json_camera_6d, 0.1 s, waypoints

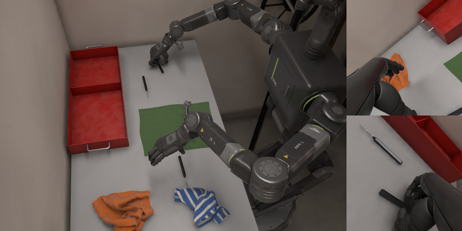R -75 -264 1768, 0 62 78, -93 29 -22, 12, tips 17 28 106, 17 66 108, 7 44 74, -10 40 66, -22 39 59. L -22 145 1247, 0 62 79, 98 -15 11, 96, tips 15 12 123, 21 -106 124, 4 -106 125, -13 -107 122, -28 -104 102. Base. Camera 1234, 0 -62 -79
{"right": {"position": [-0.075, -0.264, 1.768], "rotation": [0.362, 0.729, -0.581, -0.932, 0.286, -0.222], "gripper": 0.012, "thumb": [0.017, 0.028, 0.106], "index": [0.017, 0.066, 0.108], "middle": [0.007, 0.044, 0.074], "ring": [-0.010, 0.040, 0.066], "little": [-0.022, 0.039, 0.059]}, "left": {"position": [-0.022, 0.145, 1.247], "rotation": [-0.185, -0.772, 0.608, 0.983, -0.146, 0.114], "gripper": 0.096, "thumb": [0.015, 0.012, 0.123], "index": [0.021, -0.106, 0.124], "middle": [0.004, -0.106, 0.125], "ring": [-0.013, -0.107, 0.122], "little": [-0.028, -0.104, 0.102]}, "base": [0.000, 0.000, 0.000]}

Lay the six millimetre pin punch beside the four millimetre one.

{"right": {"position": [-0.076, -0.257, 1.777], "rotation": [0.362, 0.732, -0.577, -0.932, 0.286, -0.222], "gripper": 0.012, "thumb": [0.017, 0.028, 0.107], "index": [0.017, 0.066, 0.108], "middle": [0.007, 0.044, 0.074], "ring": [-0.010, 0.040, 0.065], "little": [-0.021, 0.040, 0.059]}, "left": {"position": [-0.021, 0.146, 1.246], "rotation": [-0.185, -0.772, 0.608, 0.983, -0.145, 0.115], "gripper": 0.096, "thumb": [0.015, 0.012, 0.123], "index": [0.021, -0.106, 0.124], "middle": [0.004, -0.106, 0.125], "ring": [-0.013, -0.107, 0.122], "little": [-0.028, -0.104, 0.102]}, "base": [0.001, 0.000, -0.001]}
